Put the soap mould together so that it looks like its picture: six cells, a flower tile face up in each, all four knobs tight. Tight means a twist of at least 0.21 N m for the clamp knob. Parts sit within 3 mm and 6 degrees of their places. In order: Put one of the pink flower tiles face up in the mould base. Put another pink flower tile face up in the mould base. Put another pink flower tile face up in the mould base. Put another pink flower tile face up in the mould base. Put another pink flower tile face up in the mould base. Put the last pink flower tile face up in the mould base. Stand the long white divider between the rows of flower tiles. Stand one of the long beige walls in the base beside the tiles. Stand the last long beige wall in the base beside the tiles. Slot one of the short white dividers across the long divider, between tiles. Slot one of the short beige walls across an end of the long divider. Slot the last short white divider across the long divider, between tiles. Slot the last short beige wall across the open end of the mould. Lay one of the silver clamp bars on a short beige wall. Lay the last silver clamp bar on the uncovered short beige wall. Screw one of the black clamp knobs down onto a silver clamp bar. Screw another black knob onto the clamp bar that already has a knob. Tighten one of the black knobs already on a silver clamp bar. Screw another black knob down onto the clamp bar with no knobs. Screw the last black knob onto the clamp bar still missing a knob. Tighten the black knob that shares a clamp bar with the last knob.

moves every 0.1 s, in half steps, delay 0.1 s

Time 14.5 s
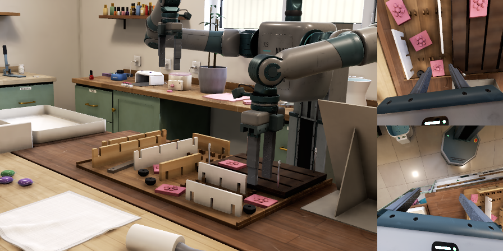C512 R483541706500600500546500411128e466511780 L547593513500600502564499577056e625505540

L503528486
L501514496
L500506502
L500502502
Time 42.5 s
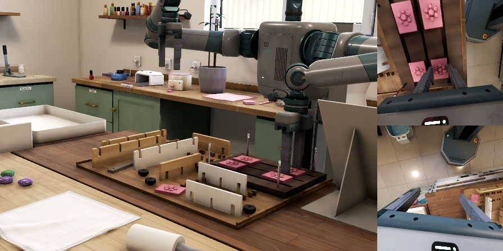C512 R483541706500600500546500411128e466511780 L575598556500600500569500573049e657514544

L502498502500500500514
L502498502500500500507
hold
hold
hold
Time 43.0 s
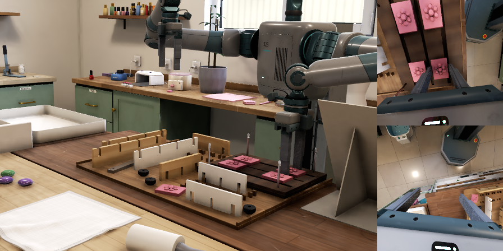C512 R482541706500600500546500411128e466511780 L575598556500600500569500573056e657514544

hold
L502496502
L502484502
L500470502
L498452502
L490442500
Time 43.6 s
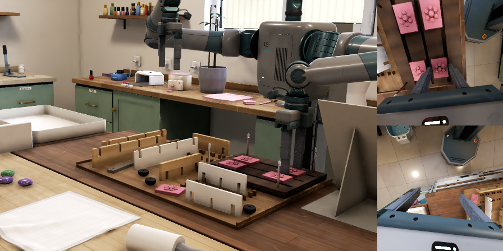C512 R483541706500600500546500411128e466511780 L574595556500600500569500573056e658514545

L467444491500498500500e463472492
L436452482500494500500e432456483
L399464467500490500500e393448476
L372474459498486500500e366444477
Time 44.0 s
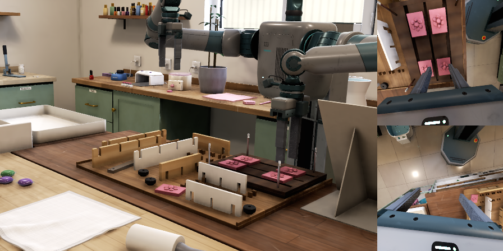C512 R483541706500600500546500411128e466511780 L566587553500600500567500574056e650509543

L355484454500484500500
L347492452500482500500
L345494451500480502500
L345496451498478502500e341476506
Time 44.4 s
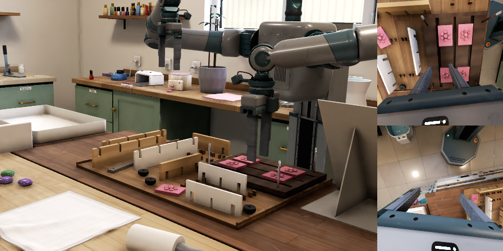C512 R482541706500600500546500411128e466511780 L546586546501600501561499580056e633503540

L345500451498478502500e337482515
L345502450498478502500
L343506449498480502500
L345512450498480502500
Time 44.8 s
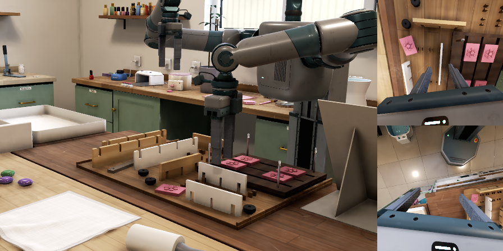C512 R482541706500600500546500411128e466511780 L522586538501600501551499586056e607500542

L351522453497482503500
L360532457497484503500
L387542465
L418546474498494502500
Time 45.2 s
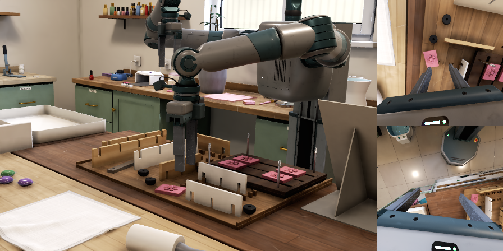C512 R482541706500600500546500411128e466511780 L496590530501600501541499591056e576506551

L452542483
L477530491
L493520496
L500510498
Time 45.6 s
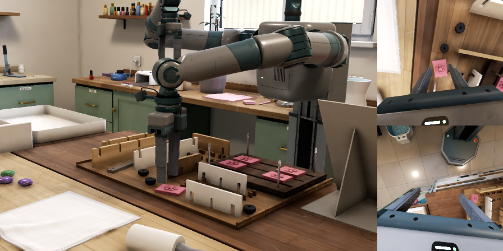C512 R482541706500600500546500411128e466511780 L489596528501600500540499591056e568511555

hold
hold
hold
L504498501500500502505
hold
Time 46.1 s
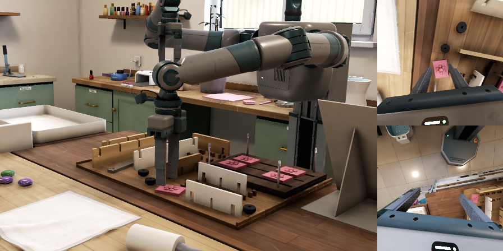C512 R482541706500600500546500411128e466511780 L489597528500600500540500591056e568512556

L504498501
hold
hold
hold
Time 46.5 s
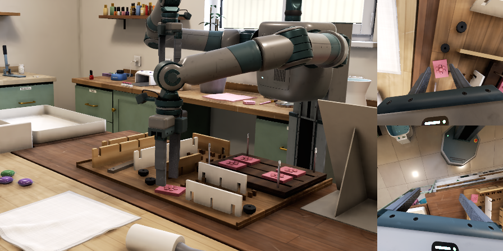C512 R482541706500600500546500411128e466511780 L489597528500600500540500591061e569512555

L502502502
L502510500
L502518500
L504524501
L504526501
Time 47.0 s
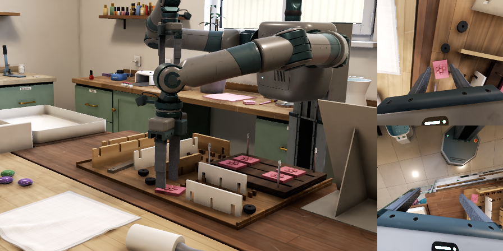C512 R482541706500600500546500411128e466511780 L489600528500600500540500591061e568513555

L503524503
L502518500
L502510502
hold
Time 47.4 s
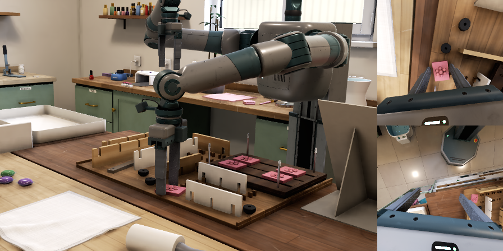C512 R482541706500600500546500411128e466511780 L489603527500600500540500591061e568515556

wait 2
L502498500500500500460
L502498500500500500460
L502498502500500500460
hold
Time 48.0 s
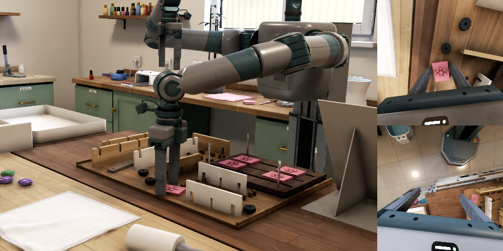C512 R482541706500600500546500411128e466511780 L489604527500600500540500591061e568515556

hold
hold
L504496501500500500460
L504496501500500500490
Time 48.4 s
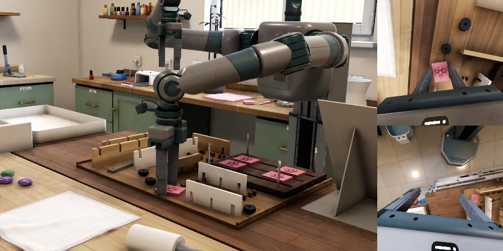C512 R482541706500600500546500411128e466511780 L489603527500600500540500591049e568515556

L504496501500500500490
L502496502500500500490
L502494502
L502488502
L502476502
L503454503e495476503
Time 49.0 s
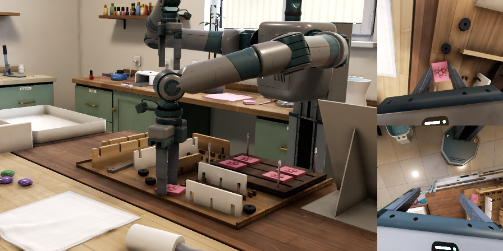C512 R482541706500600500546500411128e466511780 L489602528500600500540500591049e568515556

L507434504e506464499
L528422514500502500500e530448486
L553422528500506500500
L586436546500512500500
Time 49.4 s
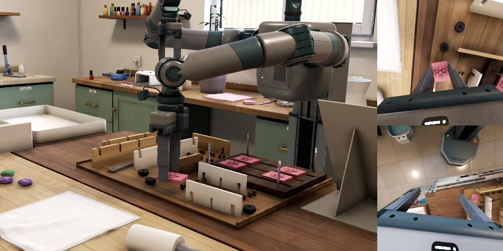C512 R482541706500600500546500411128e466511780 L492592529500600499541501591049e573507553

L616452560502518498500
L636470571502524498500
L647484577502528498500
L652494583502530498500e639488465
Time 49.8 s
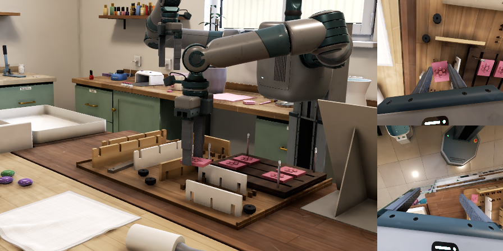C512 R483541706500600500546500411128e466511780 L511586539499600499551501586049e595500545

L654502583502530498500e637496473
L652512583502528498500
L648522580502526498500
L624536568503520497500
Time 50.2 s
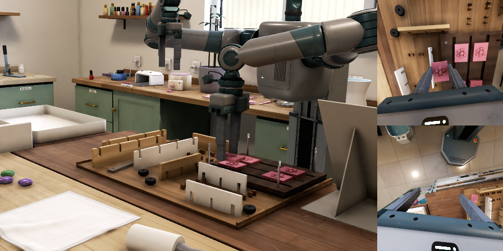C512 R483541706500600500546500411128e466511780 L534587551499600499564501577049e618500541

L597546552
L560548534
L531542519500504498500
L512530509500502500500
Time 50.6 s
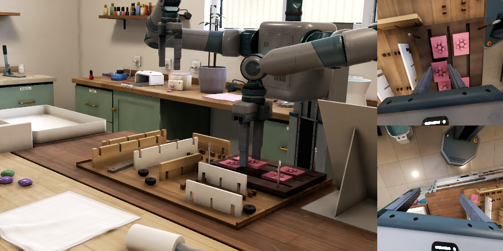C512 R482541706500600500546500411128e466511780 L546594557500600500568500573049e627505540

L505520505
hold
hold
hold
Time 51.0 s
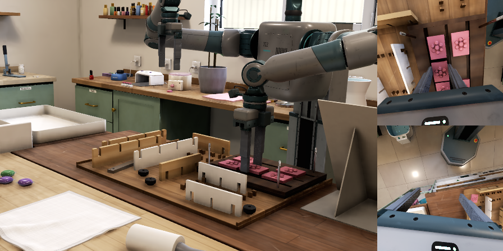C512 R483541706500600500546500411128e466511780 L547597558500600500568500573049e627506540

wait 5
L500500502
L500504502
L500506502
L500506502
hold
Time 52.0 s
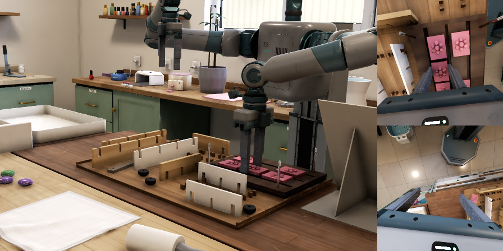C512 R482541706500600500546500411128e466511780 L547598558500600500568500573049e627506540

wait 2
L502500502500500500514
L502498502500500500507e494490501
Le494490501
hold
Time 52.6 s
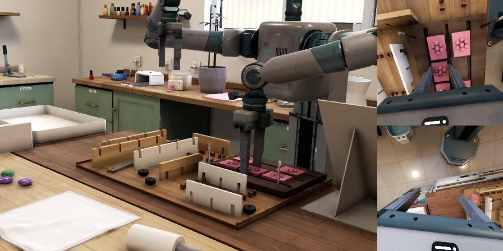C512 R482541706500600500546500411128e466511780 L547599558500600500568500573049e626506540

hold
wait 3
L502496502
L502484502
L502468502
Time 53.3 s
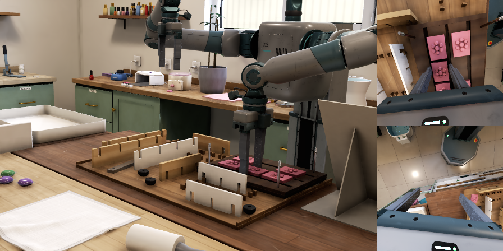C512 R482541706500600500546500411128e466511780 L547598558500600500568500573056e626505540

L499444504
L495426511500498500500
L478418534498490500500
L458422562500478500500
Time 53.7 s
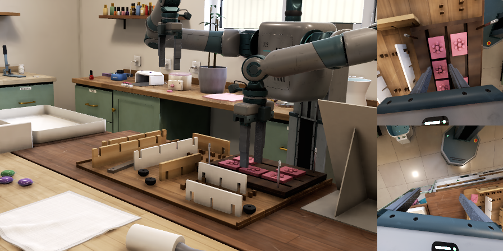C512 R483541706500600500546500411128e466511780 L546590558500600500568500573056e627502540

L434436596500462500500e403450511
L416454619500446498500e373450517
L407470635500432500500e350448528
L403482642500422500500e342456537
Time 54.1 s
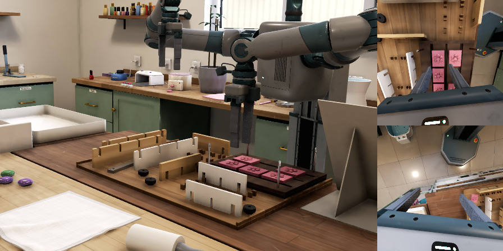C512 R482541706500600500546500411128e466511780 L536581573500600500551500586056e610495543

L403490644500416500500e338460548
L403496644502412500500e338468558
L401500642502410502500e339474569
L401506642502410502500e344480578
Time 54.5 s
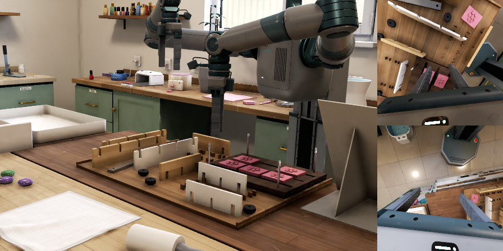C512 R482541706500600500546500411128e466511780 L520579595501600500508500600056e585488551

L401514642500414502500e348488585
L404524641500420502500e352498594
L409540636500428502500e360514598
L416558623502438502500e373532595
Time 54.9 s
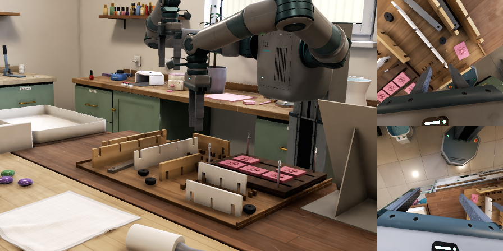C512 R482541706500600500546500411128e466511780 L504582617501600499463501593056e561487566

L436570596502456502500e399540578
L457574566502474502500
L478560534
L491542514
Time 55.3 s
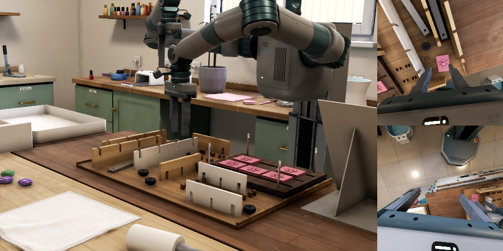C512 R482541706500600500546500411128e466511780 L494591632501600499442501582056e549491575

L497522503
L502512500
hold
hold
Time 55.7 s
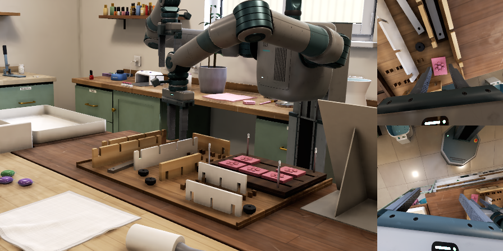C512 R482541706500600500546500411128e466511780 L493597634500600500441500581056e546495577

L502500498
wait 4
L502498498
hold
hold
L504498499500500500505
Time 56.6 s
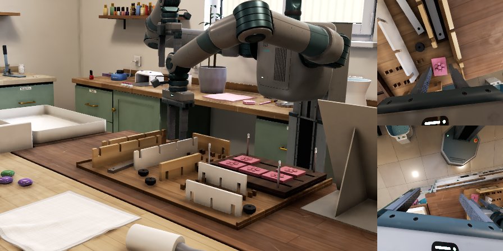C512 R482541706500600500546500411128e466511780 L493597633500600500441500581056e546495577

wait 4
L502500498
L502504498
L503512497
L505518497
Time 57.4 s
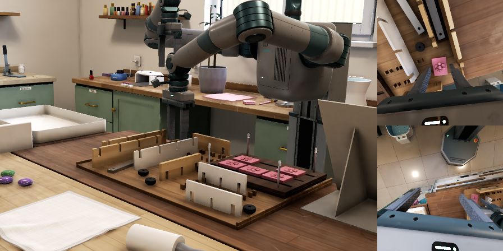C512 R482541706500600500546500411128e466511780 L493598633500600500441500581061e546495576

L504524499
L504526499
L502524500
L502518500
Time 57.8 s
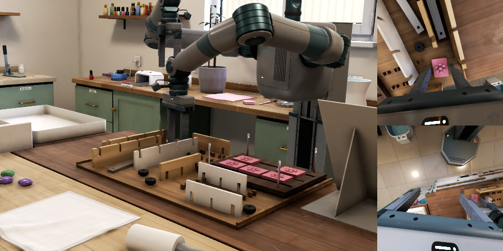C512 R482541706500600500546500411128e466511780 L493602633500600500441500581061e546498576

hold
hold
hold
hold
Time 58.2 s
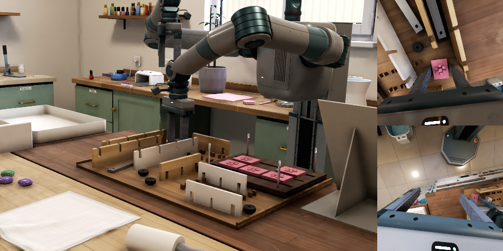C512 R482541706500600500546500411128e466511780 L493603633500600500441500581061e545499577

L502498498500500500460
L502498498500500500460
L502498498500500500460
L502498500500500500490
L502498500500500500490
L502498500500500500490
L502492500
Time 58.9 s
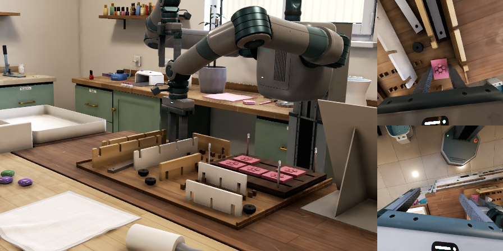C512 R482541706500600500546500411128e466511780 L493603633500600500441500581049e545499577

L504482501
L504462499
L507440495
L520418482500504500500
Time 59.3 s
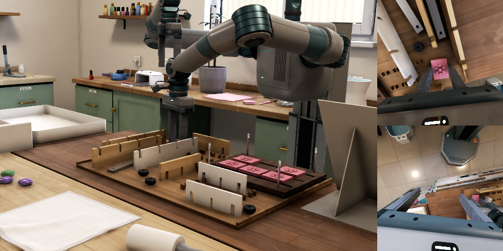C512 R482541706500600500546500411128e466511780 L493600633500600500441500581049e546498577

L541406462500514500500
L569406437500528500500e586444437
L593420414500544500500e610456420
L611440397500560498500e628472410
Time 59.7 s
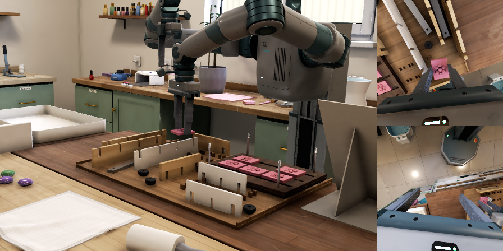C512 R482541706500600500546500411128e466511780 L501585625499600500451500587049e558487568

L621458387500570498500e641488408
L626472384500580498500
L628484383500584498500
L628494383498588498500
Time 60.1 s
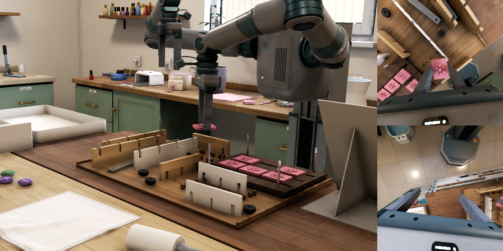C512 R482541706500600500546500411128e466511780 L520579607499600500490500599049e582486553

L629502381498588498500e668536435
L629508381498588498500e674538446
L628516383498584498500
L625528386498578498500
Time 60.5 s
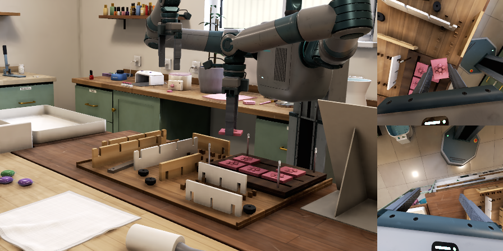C512 R482541706500600500546500411128e466511780 L540580588500600500537500593049e610492543

L621544389498568500500
L605560404498554500500
L582570426500538498500
L555568453498522498500e562538499
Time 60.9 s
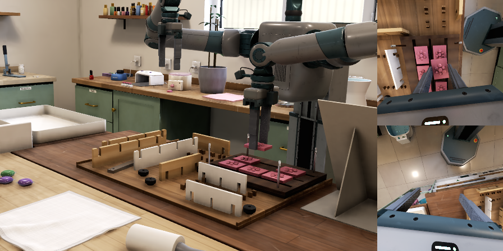C512 R483541706500600500546500411128e466511780 L557588572499600500565500576049e634504541

L530556474e525522499
L515538489498504500500e506510499
L507524497
hold
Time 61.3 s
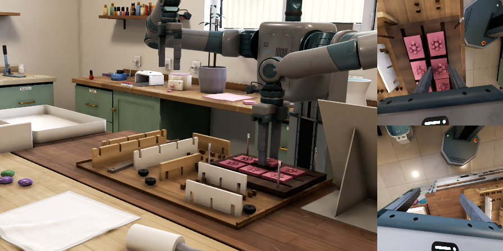C512 R482541706500600500546500411128e466511780 L561596569500600500568500573049e638507541

L502506500
hold
hold
hold
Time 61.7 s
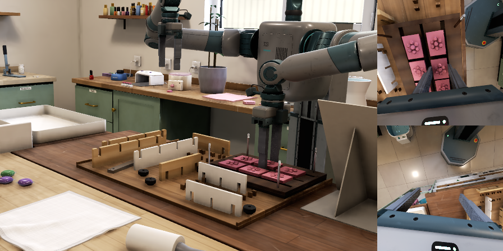C512 R482541706500600500546500411128e466511780 L561597569500600500568500573049e638507541

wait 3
L501498504
hold
hold
L499496504
hold
hold
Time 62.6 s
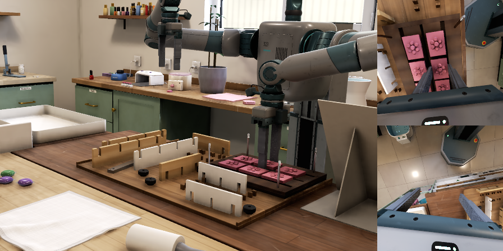C512 R482541706500600500546500411128e466511780 L561597569500600500568500573049e638507541

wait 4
L502502500
L502506500500500502500
L502508500e500514500
L502506502e498518500
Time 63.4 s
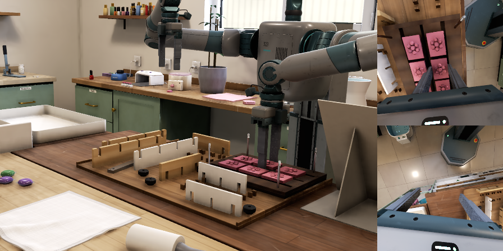C512 R482541706500600500546500411128e466511780 L561598569500600500568500573049e638507541

hold
L502500502
hold
hold
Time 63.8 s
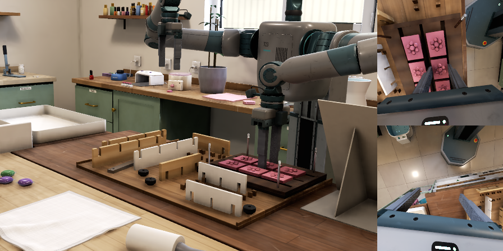C512 R482541706500600500546500411128e466511780 L561598569500600500568500573049e638509540

hold
L502500502500500500514
L502500502500500500507
hold
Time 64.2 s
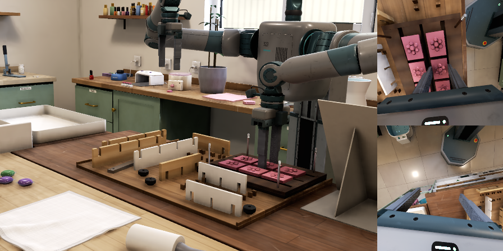C512 R482541706500600500546500411128e466511780 L561599569500600500568500573058e638509540

hold
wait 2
L502490502
L502478502
L500458502
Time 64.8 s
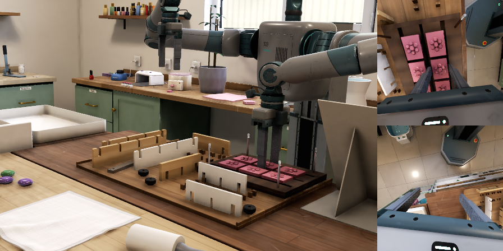C512 R482541706500600500546500411128e466511780 L561598569500600500568500573056e638509540

L497438503
L480426508500508500500
L455426519500520500500
L418434529500540500500
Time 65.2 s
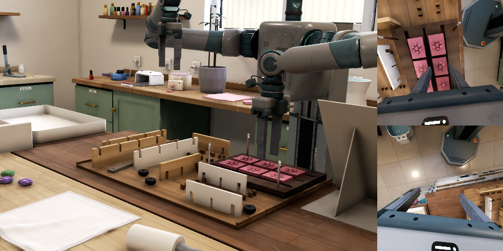C512 R483541706500600500546500411128e466511780 L558588570499600500571500571056e637506541

L387450541500560500500e364444503
L363466548500580500500e338448509
L351478553498596500500
L346488556500606500500
